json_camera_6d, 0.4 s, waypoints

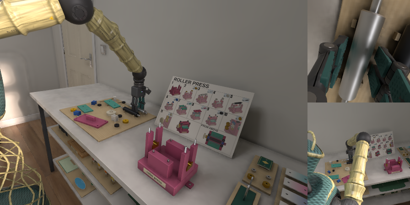R -103 37 1055, -7 94 34, -67 21 -71, 43. Base. Camera 442, 7 -93 -35
{"arm": {"position": [-0.103, 0.037, 1.055], "rotation": [0.738, 0.278, -0.615, -0.672, 0.208, -0.711], "gripper": 0.043}, "base": [0.000, 0.000, 0.000]}

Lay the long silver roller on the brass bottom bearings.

{"arm": {"position": [-0.103, 0.037, 1.056], "rotation": [0.738, 0.278, -0.615, -0.672, 0.207, -0.711], "gripper": 0.015}, "base": [0.000, 0.000, 0.000]}
